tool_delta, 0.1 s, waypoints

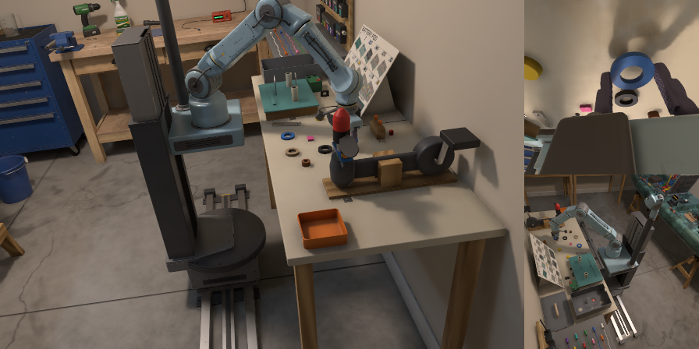R 218 683 1316, 0 100 0, 24 0 -97, 49. Base. Camera 1539, -6 52 85, 99 11 0

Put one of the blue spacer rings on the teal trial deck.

R493447460500500530491 B500500500
